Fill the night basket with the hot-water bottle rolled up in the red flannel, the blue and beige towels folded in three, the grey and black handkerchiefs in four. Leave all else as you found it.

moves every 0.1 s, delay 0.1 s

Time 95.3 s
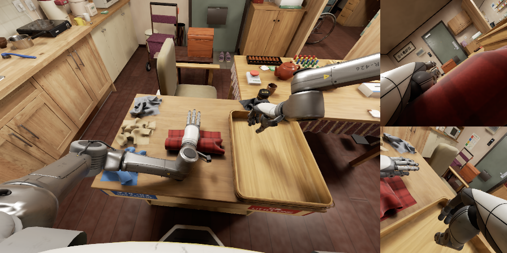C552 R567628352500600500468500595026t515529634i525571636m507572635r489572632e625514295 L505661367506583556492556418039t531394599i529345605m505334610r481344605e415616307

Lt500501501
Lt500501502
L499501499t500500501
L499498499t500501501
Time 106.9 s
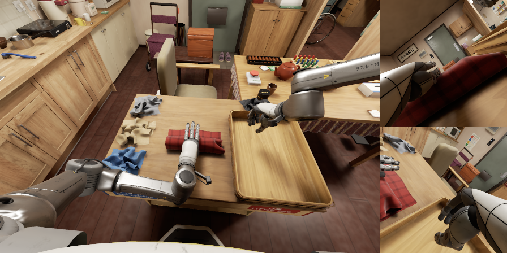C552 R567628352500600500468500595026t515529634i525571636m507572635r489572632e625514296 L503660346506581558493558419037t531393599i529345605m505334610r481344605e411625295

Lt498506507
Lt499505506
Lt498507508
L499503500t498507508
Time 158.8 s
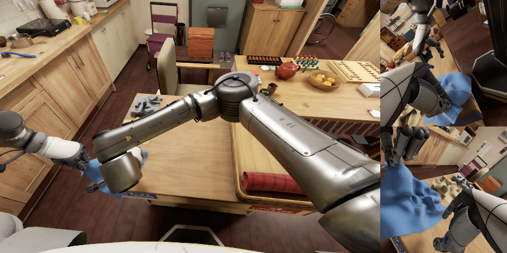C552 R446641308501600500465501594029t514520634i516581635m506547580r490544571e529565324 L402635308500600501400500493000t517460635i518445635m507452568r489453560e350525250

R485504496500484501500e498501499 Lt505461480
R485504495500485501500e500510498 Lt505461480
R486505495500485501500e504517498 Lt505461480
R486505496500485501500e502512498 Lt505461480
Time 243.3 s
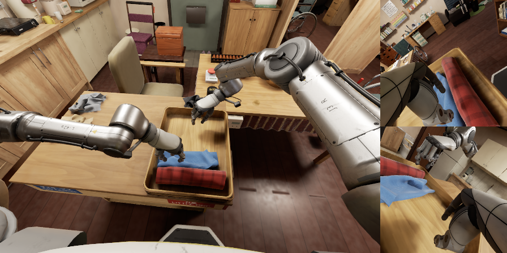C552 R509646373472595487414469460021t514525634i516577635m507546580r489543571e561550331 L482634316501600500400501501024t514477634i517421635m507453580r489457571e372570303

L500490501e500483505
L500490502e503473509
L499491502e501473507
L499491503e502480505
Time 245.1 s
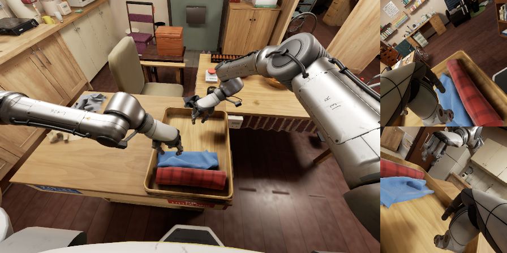C552 R510642372473595489412470462021t514525634i516577635m507546580r489543571e563543330 L481627319501600500400501501024t514477634i517421635m507453580r489457571e372556306

R511470495501506497500
R513466494501507497500
R517466493501508496500
R519468492501508496500
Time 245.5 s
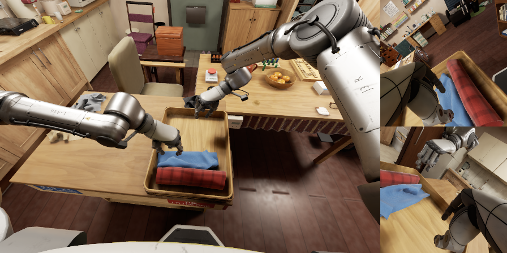C552 R515630370476597493408475470021t514525634i516577635m507546580r489543571e570525327 L481627319501600500400501501024t514477634i517421635m507453580r489457571e372556306

R520471492501509495500e509464488
R521474492501508495500e506467487
R519478492500507496500
R517483493500506497500
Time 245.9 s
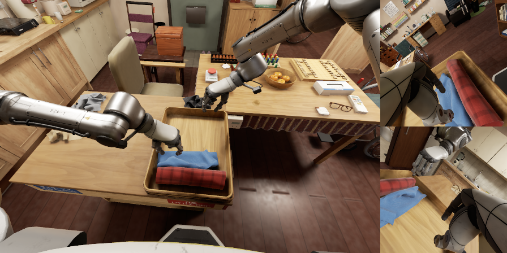C552 R523617368482598498403482482021t514525634i516577635m507546580r489543571e574508321 L481627319501600500400501501024t514477634i517421635m507453580r489457571e372555306

R513488495500505497500
R509492496500503497500
R505496497
hold
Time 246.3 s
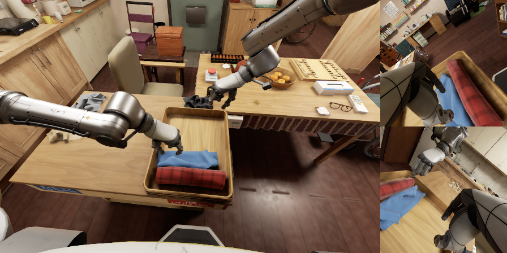C552 R528613366486599499402486488021t514525634i516577635m507546580r489543571e575503319 L481627319500600500400500501024t514477634i517421635m507453580r489457571e371555306

R501499499
hold
hold
R499499498500501501500
R496499496498503503500
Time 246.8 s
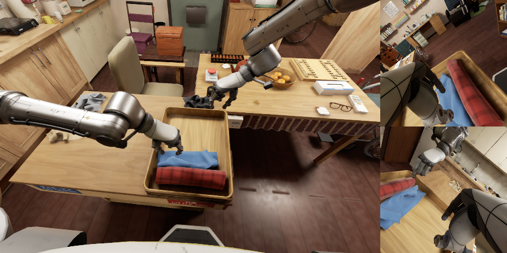C552 R528613366486599498402486488021t514525634i516577635m507546580r489543571e576503319 L481627319500600500400500501024t514477634i517421635m507453580r489457571e372555306

R492499494496505505500
R487499492493507507500
R482498490491510509500e503509504
R477496489489513511500
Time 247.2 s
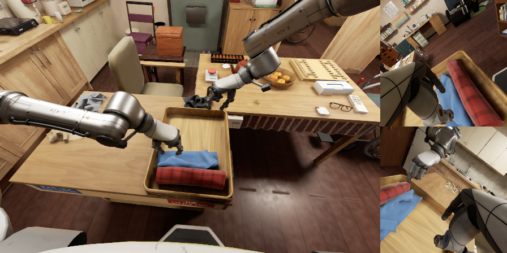C552 R523613364478597492403477498021t514525634i516577635m507546580r489543571e578505319 L481627319500600500400500501024t514477634i517421635m507453580r489457571e371555306

R473494489486515513500
R471490490483517515500e511516504
R470486491480520517500e512516504
R470482494478522519500e515518503
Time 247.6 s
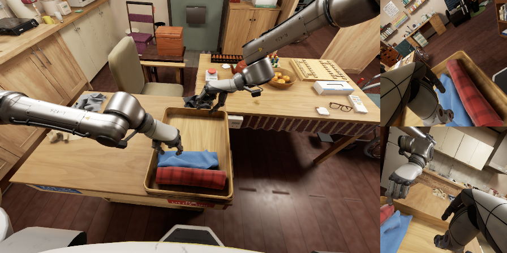C552 R510609359456587479412462528021t514525634i516577635m507546580r489543571e582510320 L481627319501600500400501501024t514477634i517421635m507453580r489457571e372555306

R470478498475523521500e517521503
R473475502472524523500e518522502
R478471507469525525500e518523502
R483469514467526526500e519524501
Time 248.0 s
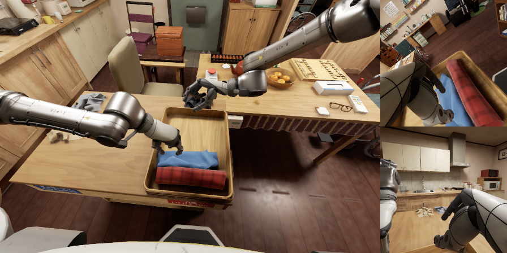C552 R496598358424558470442460570021t514525634i516577635m507546580r489543571e590517321 L481627319501600500400501501024t514477634i517421635m507453580r489457571e371555306

R490468520464527527500e522525499
R499470526462527529500e522526498
R508474531461527531500e521525497
R517479534459527532500e523527495
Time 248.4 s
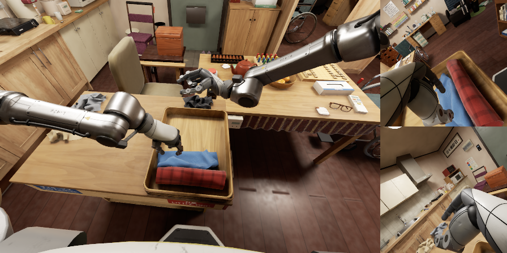C552 R492583369401509487486494599021t514525634i516577635m507546580r489543571e599526319 L481627319501600500400501501024t514477634i517421635m507453580r489457571e371556306

R526486536458526533500e522527494
R533493536457526535500e521525493
R535498533457525538500
R532501527457524541500
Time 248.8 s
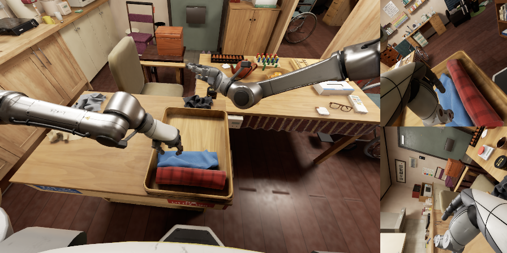C552 R503577387411467533510556582021t514525634i516577635m507546580r489543571e608536316 L481627319500600500400500501024t514477634i517421635m507453580r489457571e371555306

R529506520457524543500
R527513513457524544500
R526522507458524543500
R523529499459524540500
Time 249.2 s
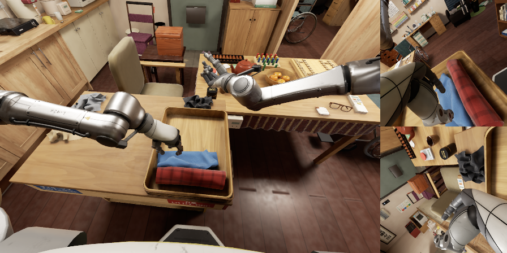C552 R518581398457463582480593532021t514525634i516577635m507546580r489543571e613543314 L481627319500600500400500501024t514477634i517421635m507453580r489457571e371556306

R520534490459524538500e510515495
R515536482460523536500e510517493
R511538474461523534500e509515494
R505536468462522530500e507512495 Le501501501
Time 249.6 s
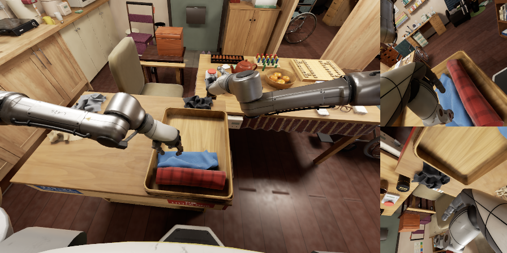C552 R527599394500510599434575492021t514525634i516577635m507546580r489543571e618550311 L481627319500600500400500501024t514477634i517421635m507453580r489457571e371556306

R500532463463521527500e506510495
R496528458464520524500e507509494
R493522456466519521500e504508496
R491517455468517518500e504508496
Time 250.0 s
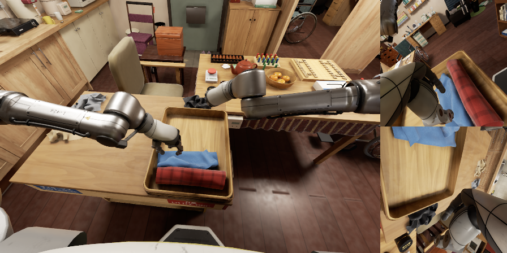C552 R527614376514564576408536487021t514525634i516577635m507546580r489543571e621553308 L481627319500600500400500501024t514477634i517421635m507453580r489457571e371555306

R489511455470515516500e504507496
R489508456472514514500
R489504459474512511500
R490502462477510509500e502503498
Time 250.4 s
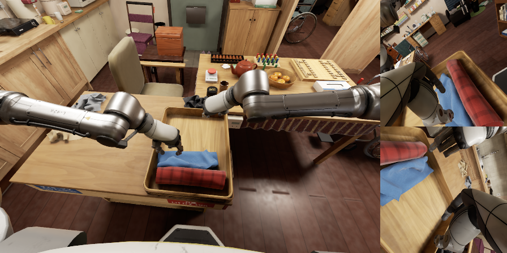C552 R523621355509592538401510499021t514525634i516577635m507546580r489543571e623556306 L481627319500600500400500501024t514477634i517421635m507453580r489457571e371556306

R492499467480508507500e503505497
R494498472483507506500
R494498476486505505500
R496498482489504503500
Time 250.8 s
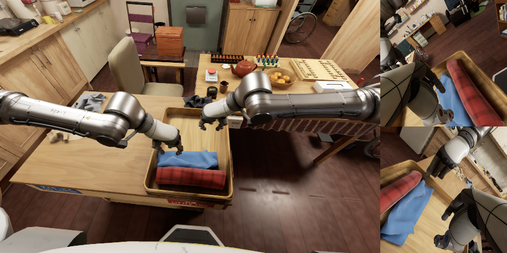C552 R519621340502600509400501510021t514525634i516577635m507546580r489543571e625558305 L481627319500600500400500501024t514477634i517421635m507453580r489457571e371556306

R497498488493502502500
R498498493496501501500
hold
hold
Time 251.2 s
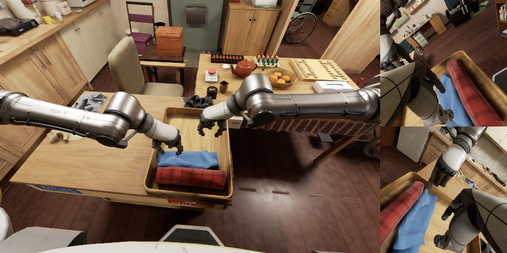C552 R518621336500600500401500513021t514525634i516577635m507546580r489543571e625558304 L481627319500600500400500501024t514477634i517421635m507453580r489457571e371556306

R500504498 L500502501
R500509497 L501505504
R501513496 L501509507
R501516495501500500500 L501511509
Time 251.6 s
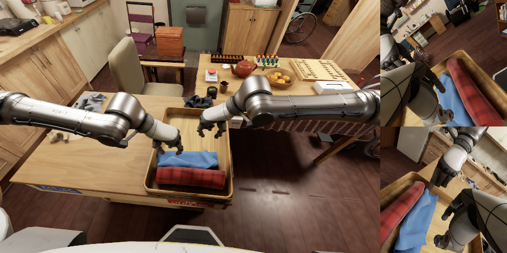C552 R518623335500600500401500513021t514525634i516577635m507546580r489543571e625560304 L481629321500600500400500501024t514477634i517421635m507453580r489457571e372557307

R501521495 L501514510
R501524494 L501517510500499501500
R500525495 L501519509
R500526496 L501520507
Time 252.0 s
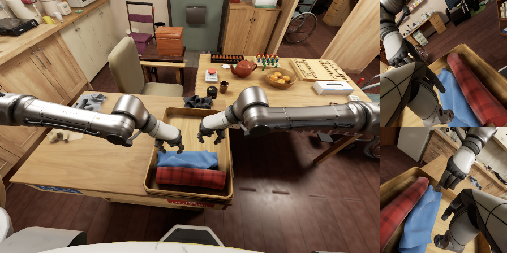C552 R518633333500600500401500513021t514525634i516577635m507546580r489543571e624568303 L481636326500600500400500500024t514477634i517421635m507453580r489457571e374561309

R500526497 L501521504501500500500
R500525497 L500521502
R500524498 L500521501
R500523498 L500519501
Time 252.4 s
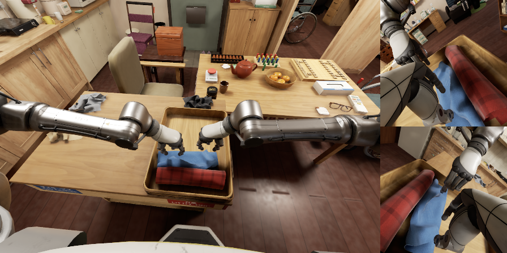C552 R518644333500600500401500513021t514525634i516577635m507546580r489543571e623576301 L481645328499600500400499500024t514477634i517421635m507453580r489457571e376568309

R501520499 L500518500
R500516499 L501515499
R500511499 L500511499
R500508499 L500507499
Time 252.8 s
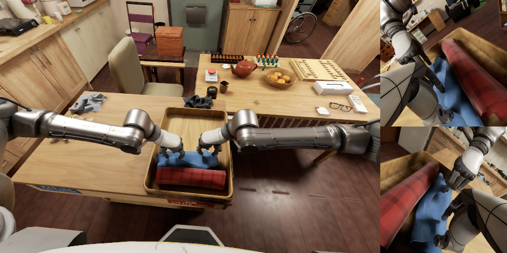C552 R518653333500600500401500513021t514525634i516577635m507546580r489543571e622581300 L481653328499600500400499500024t514477634i517421635m507453580r489457571e377573308

L500504499t500496500i500503500
Lt501490499i501509499m500500497r500500497
Lt501485497i501514497
Lt501490498i501509498m500500496r500500497
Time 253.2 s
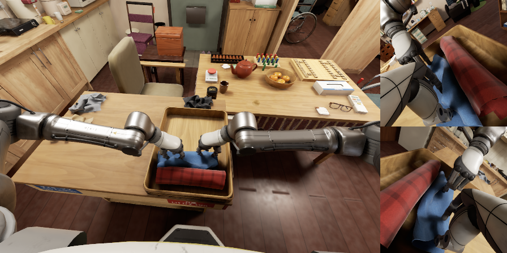C552 R518654333500600500401500513021t514525634i516577635m507546580r489543571e622582300 L481654328500600500400500500015t515471633i517427635m507453578r489457569e377574308

Lt500497500i500503500m500500497r500500497
Lt499502501i499498501m500500497r500500497
R500500498 Lt499504501i499497501m500500497r500500497
R501500497 L500499498i499498501r500499499
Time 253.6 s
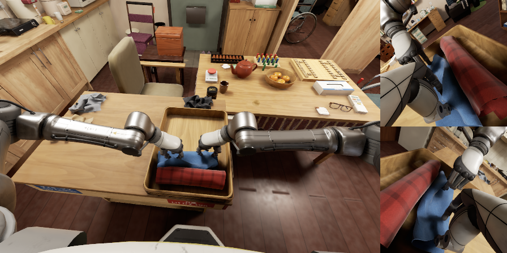C552 R518654333500600500401500513021t514525634i516577635m507546580r489543571e622582300 L481654328500600500400500500007t516466633i517432634m507453574r489457566e377574308

R501500496 L500499497t499502501i499498501m499500500
R501501496 L500499497m500500502r500499502
R500501495 L500499497m500500503r500500503
R500501495 L501499497500501499500m500500503
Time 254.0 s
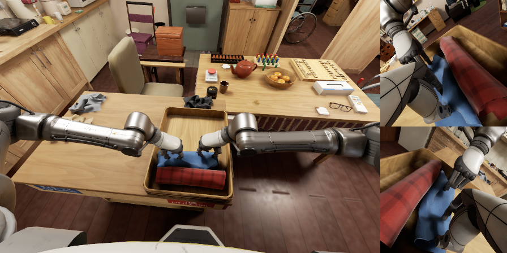C552 R518655332500600500401500513021t514525634i516577635m507546580r489543571e623583299 L481654328500600500400500500011t515468634i516429635m507453574r489456566e377574308

R500500495 L501499497m500500503r500501502
R501500497 L500499498500500500500
Lr500500501
Lm500500501r500500501
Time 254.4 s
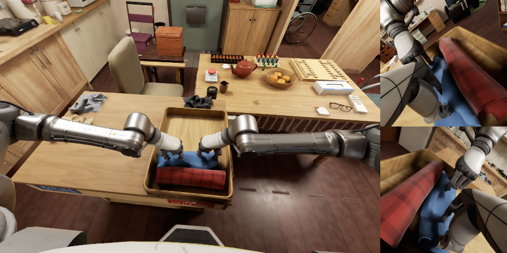C552 R519655330500600500401500513021t514525634i516577635m507546580r489543571e623583298 L481654327500600500400500501011t515468634i516429635m507453577r489456568e376574308

hold
Rt500502500 Lt500497500i500503500r500500501
Rt501505500i500496500 Lt501486496i502514496m500500499r500500499
Lt503473490i505526490m500500497r500500497
Rt501504500i500496500 Lt504467485i506531485m500500497
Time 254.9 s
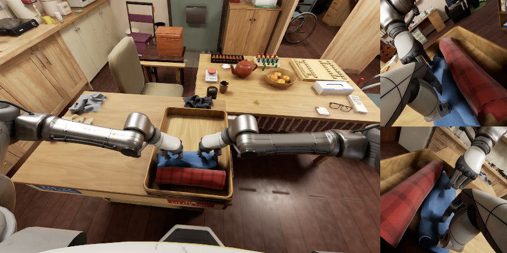C552 R519655330500600500401500513016t515529634i516574635m507546580r489543571e623583298 L481654327500600500400500501000t518457631i519441632m507453576r489456568e376574308

Rt501503500i500496500 Lt502475488i504523488m500500497r500500497
Rt500503500i500496500 Lt502475488i503524488m500500497r500500497
Rt500503500i500496500 Lt502474487i504524487m500500497r500499497
Rt500503500i500496500 Lt503473487i505526487m500500497r500499497
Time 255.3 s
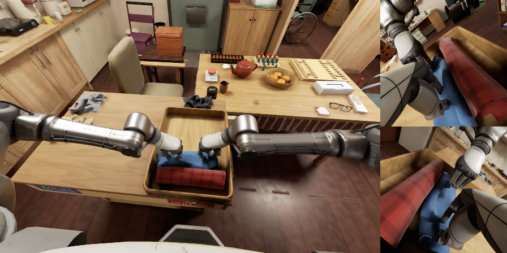C552 R519655330500600500401500513010t516532634i516570635m507546580r489543571e623583298 L481654327500600500400500501000t518457631i519442632m507453572r489456564e377574308

Rt500503500i500495500 Lt503472486m500500497r500499497
Rt500503500i500495500 Lt503471485i505526486m500499497r500499498
Rt501503500i501495500 Lt503469485i505526486
Rt501503500i501495500 Lt504469485i506527486m500499498r500498499
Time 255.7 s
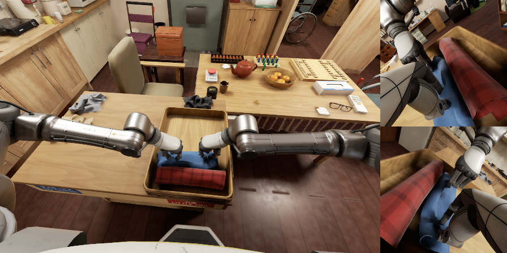C552 R519655330500600500401500513004t516536634i517564636m507546580r489543571e623583298 L481654327500600500400500501000t517458632i518443633m507452569r489455561e376574308

Rt501503500i501495500 Lt504468484m500499499
Rt500503500i500495500 Lt504467484i506528485
Rt500503501i500494500 L500500499t504467484i506528484
Rt501503500i501494499 Lt504466483i506529483
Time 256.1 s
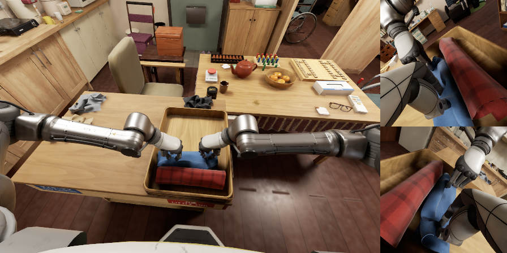C552 R518655330500600500401500513000t517539634i517559636m507547580r489543571e623583298 L481654327500600500400500501000t517458633i518444633m507452568r489453560e377574308

Rt501505500i501493498 Lt504466483
Rt501506500 Lt504465482
Lt504465482
Rt502515495i503485495m500500499r500500499 Lt504465482
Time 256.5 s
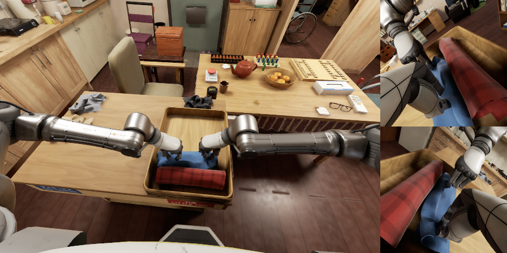C552 R519655330500600500401500513000t517540636i518557636m507547580r489543571e623583298 L481654327500600500400500501000t517458633i518444633m507452568r489453560e377574308

Rt504530487i506471487m500500497r500500497 Lt504465482
Rt505540479i508460477m500500496 Lt504465482i506530483
Rt506541479r500500497 Lt504465482
Rt505541479m500500497r500500497 Lt504465482
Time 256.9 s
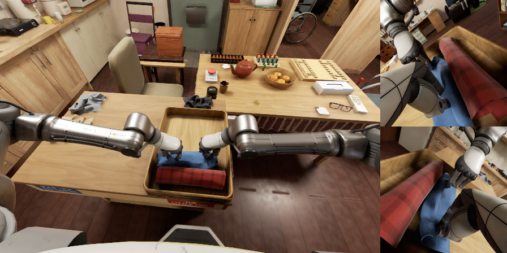C552 R519655330500600500401500513000t517541635i518556636m507547576r489543568e623583298 L481654327500600500400500501000t517458634i518443634m507452568r489453560e377574308

Rt505541479m500500497r500500497 Lt504465482
Rt505540479m500500497r500500497 Lt504465482
Rt505540479m500500497r500501497 Lt504465482
Rt505540479m500500497r500501497 Lt504465482
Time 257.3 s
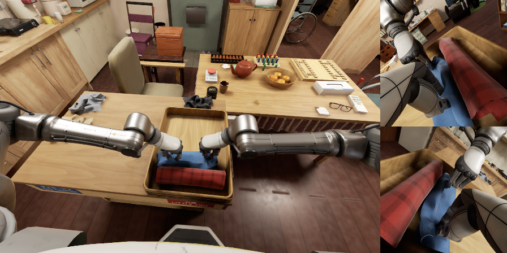C552 R519655330500600500401500513000t517541635i518556636m507547572r489544564e623583298 L481654327500600500400500501000t517458634i518443634m507452568r489453560e377574308

Rt505541479m500500497r500501497 Lt504465482
Rt505541479m500501497r500501498 Lt504465482
Rt505541479r500501499 Lt504465482
Rt505541479m500501499r500502499 Lt504465482
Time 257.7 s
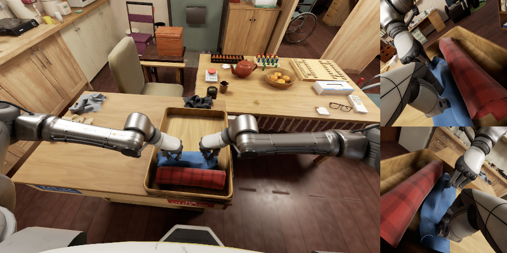C552 R519655330500600500401500513000t517541635i518556636m507548568r489546560e623583298 L481654327500600500400500501000t517457634i518443634m507452568r489453560e377574308

Rt505541479m500501499 Lt504465482
Rt505541479 Lt504465482
Rt505541479 Lt504465482
Rt505541479 Lt504465482
Rt505541479 Lt504465482
Rt505541479 Lt504465482
Rt505541479 Lt504465482
Rt505541479 Lt504465482
Rt505541479 Lt504465482
Rt505541479 Lt504465482
Rt505541479 Lt504465482
Rt505541479 Lt504465482
Rt505541479 Lt504465482
R499500499t505541479 Lt504465482
Rt505541479 Lt504465482
Rt505541479 Lt504465482
Rt505541479 Lt504465482
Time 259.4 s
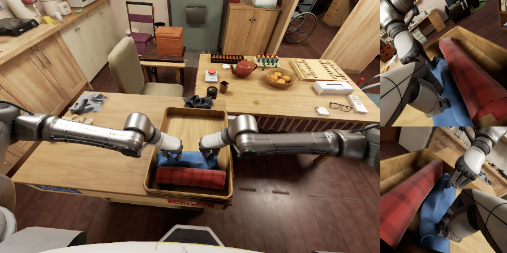C552 R518655330500600500401500513000t517541635i518556636m507549567r489547560e623583299 L481654327500600500400500501000t517457634i518443634m507452568r489453560e377574308

Rt505541479 Lt504465482
Rt505541479 Lt504465482
R500499499t505541479 L500498499t504465482
R501497500t505541479 L501496500t504465482
R501495501t505541479 L501494501t504465482
R501493502t505541479 L501492501t504465482
R501491502t505541479 L501491502t504465482
